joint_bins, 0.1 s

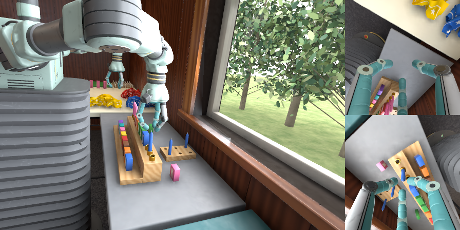R joints 112 55 -113 121 -111 95 96, 419 -272 186, 1 0 -100, -46 89 0, 25, tips 0 -20 146, 18 10 147, -18 10 146. L joints 104 78 -97 122 -122 116 63, 365 397 203, 0 0 -100, 54 84 0, 49, tips 0 33 146, 28 -17 147, -28 -17 147. Torso joints 331. Base. Camera 230 -884 427, 37 88 -29, 93 -36 11

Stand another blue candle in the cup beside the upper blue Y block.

123 117 130 114 130 126 126 45 128 128 128 128 128 128 128 128 128 128 128 128 128 128 128 128 90 128 128 128 128 128 128 128 128 128 128 128 128 128
